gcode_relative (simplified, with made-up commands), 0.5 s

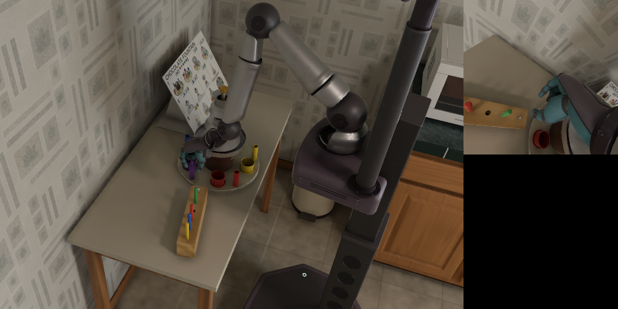R 505 105 198, 2 1 -100, 100 8 2, 18, tips 15 24 125, 15 69 125, 6 44 74, -10 40 66, -22 39 59. Base. Camera -116 1192 1398, 30 -68 -67, -89 -46 7

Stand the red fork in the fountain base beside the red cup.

G91 G1 X-50.0 Y87.0 Z-12.3 A-0.4 B1.0 C3.6 S17.6
